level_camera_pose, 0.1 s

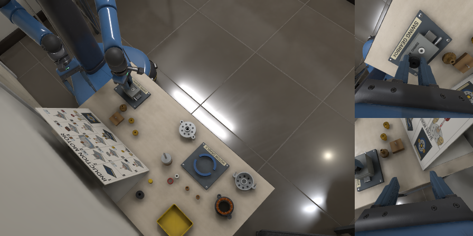R -536 1247 664, 37 74 -56, -84 0 -55, 70. L -336 1283 694, 1 100 0, -33 0 -94, 24. Base. Camera 2146, -8 92 37, 100 9 0
R366812416537574444416500445070 L416821424501600500467500406024 B500500500

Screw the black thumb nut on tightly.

L416821423501600500466500406040
